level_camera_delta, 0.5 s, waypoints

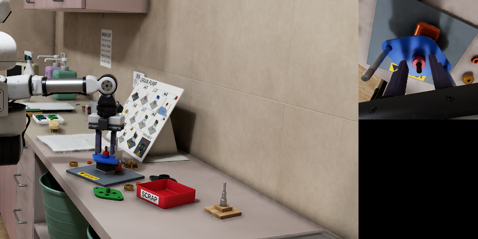R -224 431 1734, 1 100 0, 99 -1 -15, 36. Base. Camera 1434, 1 18 98, 100 -6 0

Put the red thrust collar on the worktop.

R500495500500500500464
